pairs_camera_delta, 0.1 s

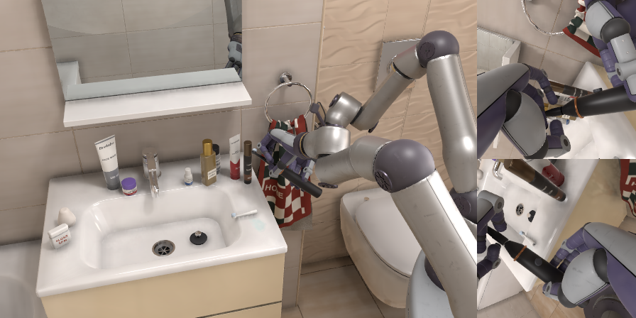R 166 58 1337, -23 75 -61, -58 40 71, 22, tips 17 31 137, 24 70 138, 6 70 138, -13 69 133. L 70 16 1306, -59 62 52, 24 74 -63, 7, tips 17 -30 113, 25 -71 114, 5 -36 98, -11 -31 88. Camera 1735, -1 -82 -57

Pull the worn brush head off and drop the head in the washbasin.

R: position x=+0 y=+0 z=+0 grip=-14 thumb thumb_x=+4 thumb_y=+43 thumb_z=-19 index index_x=-2 index_y=-26 index_z=-11 middle middle_x=+0 middle_y=-12 middle_z=-5 ring ring_x=+0 ring_y=-5 ring_z=-2 | L: position x=+0 y=+0 z=+0 grip=-6 thumb thumb_x=+0 thumb_y=-4 thumb_z=+0 index index_x=+0 index_y=+5 index_z=+0 middle middle_x=+0 middle_y=+0 middle_z=+0 ring ring_x=+0 ring_y=+0 ring_z=+0
